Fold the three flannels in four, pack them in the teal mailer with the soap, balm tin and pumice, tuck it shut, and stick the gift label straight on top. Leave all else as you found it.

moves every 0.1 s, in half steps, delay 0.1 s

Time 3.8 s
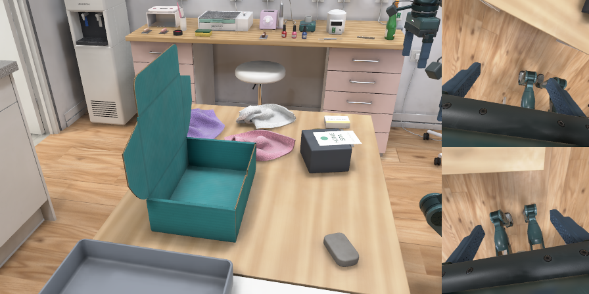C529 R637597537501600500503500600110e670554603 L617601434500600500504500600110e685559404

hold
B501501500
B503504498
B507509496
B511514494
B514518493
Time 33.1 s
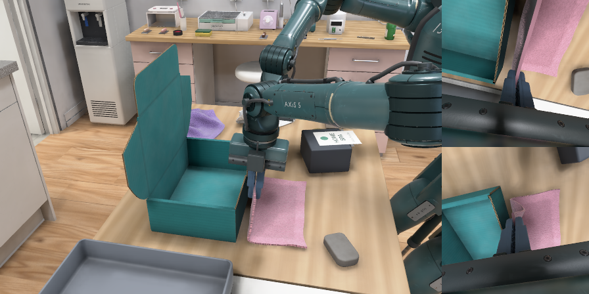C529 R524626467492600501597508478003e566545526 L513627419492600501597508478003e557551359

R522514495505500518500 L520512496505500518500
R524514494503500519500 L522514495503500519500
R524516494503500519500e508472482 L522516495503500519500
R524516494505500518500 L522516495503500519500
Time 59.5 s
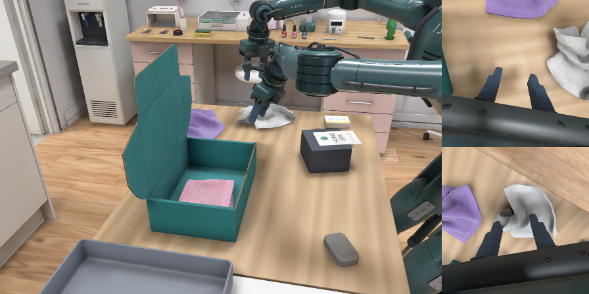C529 R522620571492600502589506546046e600555585 L521632520469593522558500581044e543566435

B499500491
B500500476
B500500459
B500500445
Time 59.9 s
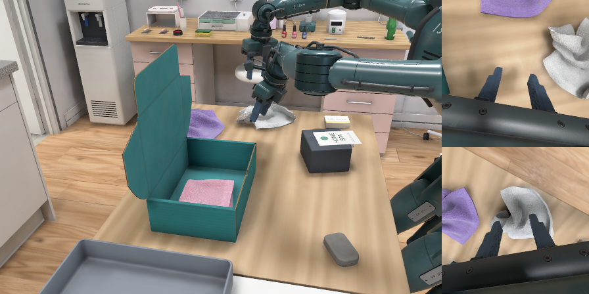C529 R526620574492600502590506543046e604555586 L523631524470593523561500579044e543566438

B500500436
B500500432
B500500433
B500500437
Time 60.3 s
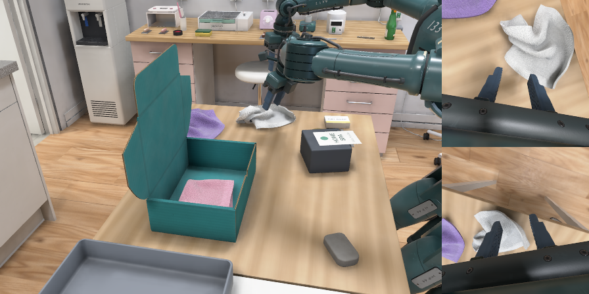C529 R548620594492600504596506526046e627555591 L537632544475593528574500567044e540566456

B500500447
B500500461
B500500478
hold
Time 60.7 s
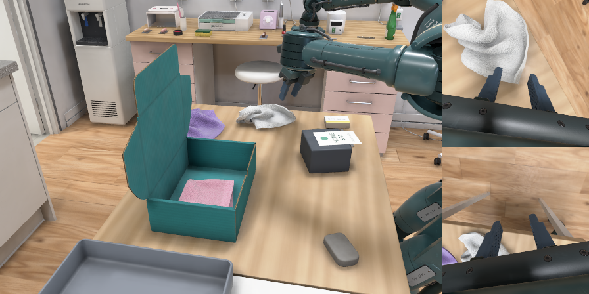C529 R572620607493600505599507510046e650555591 L552632561480593531584500554044e541566473

hold
hold
hold
hold
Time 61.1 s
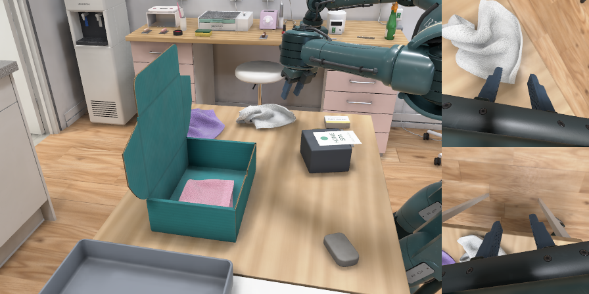C529 R572620607493600505599506509046e650555591 L552631561480593532585500553044e541566473

L500516500
L499534498
L499546498
L497546499
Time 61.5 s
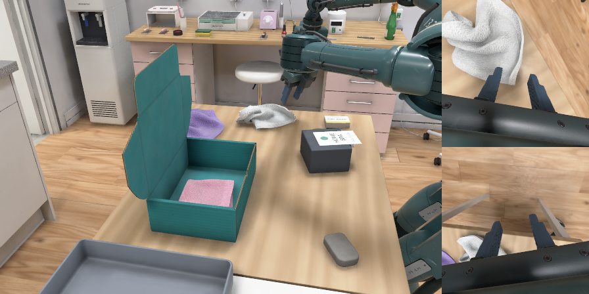C529 R572620608493600505599506509046e650555591 L552636561480593532585500553044e541568473

L497544499
L499542498
L499536498
L500530500
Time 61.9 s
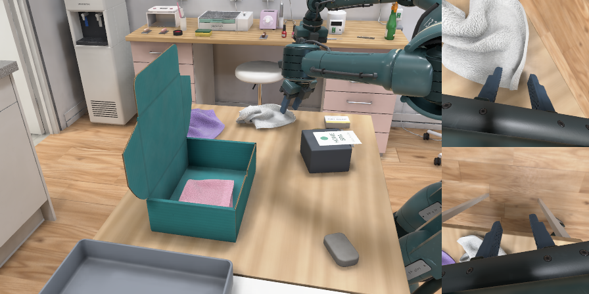C529 R572620608493600505599506509046e650555591 L552645561480593532585500553044e542574474

L500522500
L500516500500500500497
L500512500
L500510500e503498505
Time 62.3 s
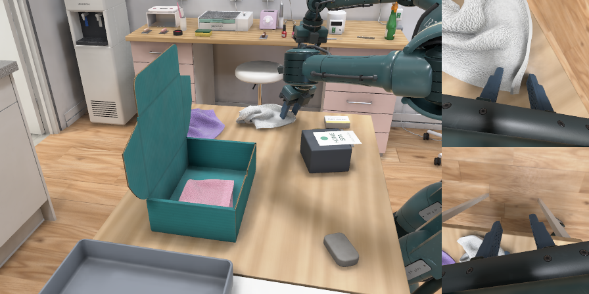C529 R572620608493600505599506509046e650555591 L552650561480593532584500553041e543577474

hold
hold
hold
L500500500500500500491
hold
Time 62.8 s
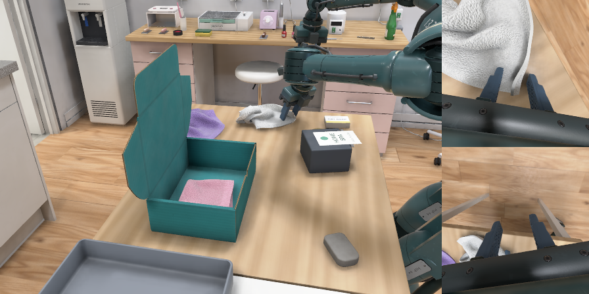C529 R572620608493600505599506509046e650555591 L552651561480593532585500553041e543577474

L500500500
hold
L500500500500500500493
hold
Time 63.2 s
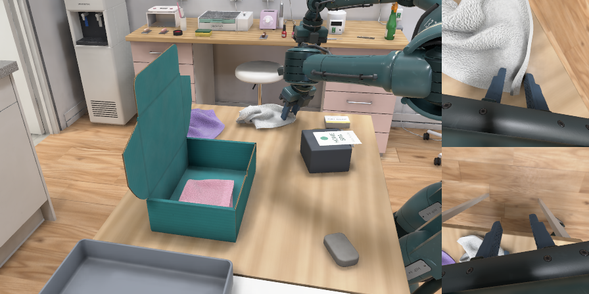C529 R572620608493600505599506509046e650555591 L552651561480593532585500553028e543577474

hold
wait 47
L500500500500500500490
hold
hold
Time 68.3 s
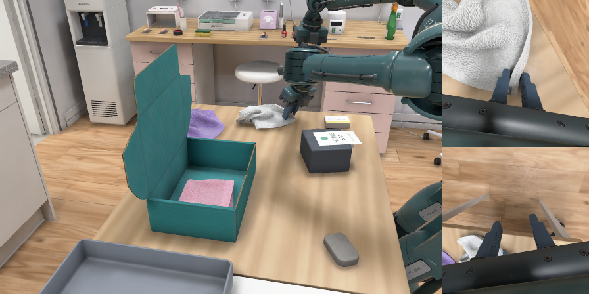C529 R572620608493600505599506509046e650555591 L552651561480593532585500553016e543577474

hold
L500500500500500500494
hold
hold
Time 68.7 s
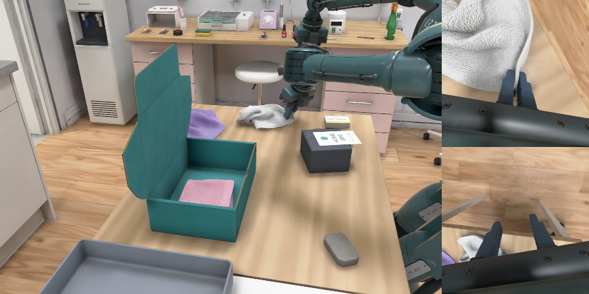C529 R572620608493600505599506509046e650555591 L552651561480593532585500553008e543577474

hold
L500500500500500500495
hold
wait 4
L500496500
